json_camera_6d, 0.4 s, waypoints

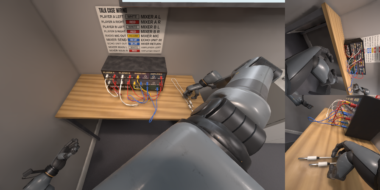R 379 26 771, -4 86 51, -95 -19 25, 12, tips 17 26 108, 26 66 109, 6 44 75, -13 40 66. L -380 290 558, 86 -49 14, 33 34 -88, 12, tips 17 -26 108, 26 -66 109, 6 -44 75, -13 -40 67. Base. Head -35 52. Camera 1443, 0 -61 -79
{"right": {"position": [0.379, 0.026, 0.771], "rotation": [-0.311, 0.472, -0.825, -0.949, -0.194, 0.246], "gripper": 0.012, "thumb": [0.017, 0.026, 0.108], "index": [0.026, 0.066, 0.109], "middle": [0.006, 0.044, 0.075], "ring": [-0.013, 0.040, 0.066]}, "left": {"position": [-0.380, 0.290, 0.558], "rotation": [-0.387, -0.803, -0.453, 0.335, 0.335, -0.881], "gripper": 0.012, "thumb": [0.017, -0.026, 0.108], "index": [0.026, -0.066, 0.109], "middle": [0.006, -0.044, 0.075], "ring": [-0.013, -0.040, 0.067]}, "base": [0.000, 0.000, 0.000], "head": [-0.616, 0.909]}

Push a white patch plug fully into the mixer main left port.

{"right": {"position": [0.377, 0.041, 0.776], "rotation": [-0.323, 0.458, -0.828, -0.944, -0.211, 0.252], "gripper": 0.012, "thumb": [0.017, 0.026, 0.108], "index": [0.026, 0.067, 0.109], "middle": [0.006, 0.044, 0.075], "ring": [-0.014, 0.041, 0.066]}, "left": {"position": [-0.380, 0.290, 0.558], "rotation": [-0.387, -0.804, -0.451, 0.335, 0.333, -0.882], "gripper": 0.012, "thumb": [0.017, -0.026, 0.107], "index": [0.026, -0.067, 0.109], "middle": [0.006, -0.044, 0.075], "ring": [-0.013, -0.040, 0.067]}, "base": [0.000, 0.000, -0.001], "head": [-0.616, 0.909]}
